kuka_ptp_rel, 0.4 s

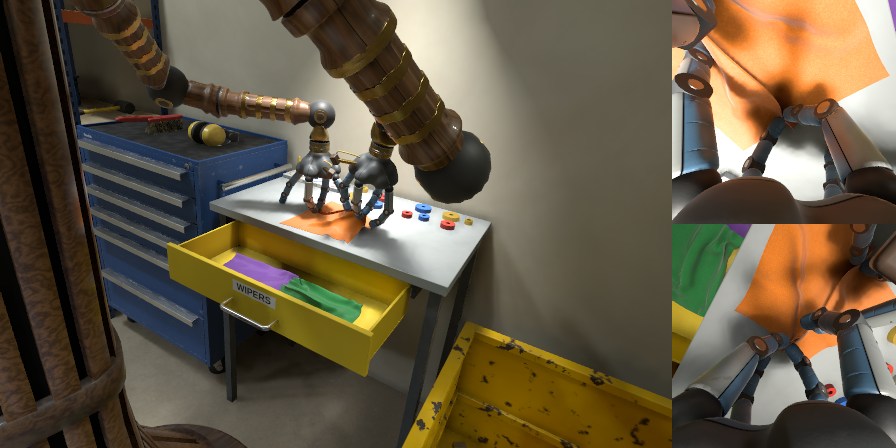R joints 28 48 -81 88 55 -86 48, 661 11 918, -2 20 -98, 99 10 0, 0, tips 0 -2 178, 45 0 179, 0 17 176, -44 0 179. L joints 47 51 -94 91 51 -87 66, 660 186 874, 1 -2 -100, -94 -34 0, 2, tips 0 12 174, 122 0 175, 0 -9 174, -122 0 174. Torso joints 510. Base. Camera -140 -637 1342, 67 62 -41, 70 -71 8

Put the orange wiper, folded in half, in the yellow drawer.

L: PTP_REL {A1 -0.01, A2 0.10, A3 0.16, A4 0.20, A5 0.10, A6 -0.25, A7 0.05}
L: GRIP(12.8)
L: SET_thumb({thumb_x 0.0, thumb_y 2.5, thumb_z 0.6})
L: SET_index({index_x 11.7, index_y 0.0, index_z -7.2})
L: SET_middle({middle_x 0.0, middle_y -3.2, middle_z 1.6})
L: SET_ring({ring_x -14.6, ring_y 0.0, ring_z -9.2})
